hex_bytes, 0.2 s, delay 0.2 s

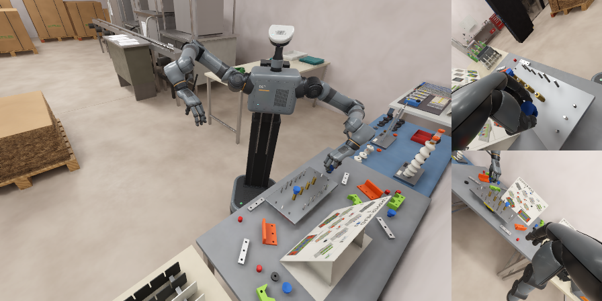R -137 492 902, 0 100 -1, 72 -1 -69, 96, tips 17 -13 122, 29 106 123, 6 107 125, -18 107 121. L 563 718 815, 3 100 2, 94 -3 34, 22, tips 16 -26 123, 25 -65 125, 6 -65 124, -13 -42 56. Base. Camera 898, 1 61 79, 100 -2 0

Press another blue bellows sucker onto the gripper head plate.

80080080080080080000080080080080080080080080080080080080081372187F80780789BEC9800800800800800800800800800800800800800800800
